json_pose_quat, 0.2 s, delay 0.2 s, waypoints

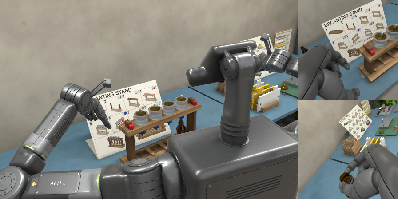R 548 -417 426, 75 44 -50, 50 -86 0, 9, tips 15 29 124, 15 60 125, 6 45 63, -10 43 56, -22 42 51. L 436 235 348, 0 -43 -90, -100 0 -1, 26, tips 15 -18 124, 15 -75 126, 6 -43 74, -10 -41 66, -22 -39 59. Base. Camera -512 367 910, 85 -27 -45, -32 -95 -4
{"right": {"position": [0.548, -0.417, 0.426], "rotation": [0.129, -0.835, -0.227, -0.484], "gripper": 0.009, "thumb": [0.015, 0.029, 0.124], "index": [0.015, 0.060, 0.125], "middle": [0.006, 0.045, 0.063], "ring": [-0.010, 0.043, 0.056], "little": [-0.022, 0.042, 0.051]}, "left": {"position": [0.436, 0.235, 0.348], "rotation": [0.153, 0.688, -0.692, 0.156], "gripper": 0.026, "thumb": [0.015, -0.018, 0.124], "index": [0.015, -0.075, 0.126], "middle": [0.006, -0.043, 0.074], "ring": [-0.010, -0.041, 0.066], "little": [-0.022, -0.039, 0.059]}, "base": [0.000, 0.000, 0.000]}

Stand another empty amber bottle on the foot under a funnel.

{"right": {"position": [0.552, -0.421, 0.422], "rotation": [0.135, -0.835, -0.224, -0.484], "gripper": 0.000, "thumb": [0.018, 0.049, 0.118], "index": [0.019, 0.041, 0.117], "middle": [0.006, 0.045, 0.062], "little": [-0.021, 0.041, 0.052]}, "left": {"position": [0.440, 0.231, 0.348], "rotation": [0.155, 0.691, -0.689, 0.155], "thumb": [0.015, -0.017, 0.124], "index": [0.016, -0.075, 0.125], "middle": [0.006, -0.044, 0.074], "ring": [-0.010, -0.041, 0.065], "little": [-0.021, -0.039, 0.059]}, "base": [0.001, -0.001, 0.001]}
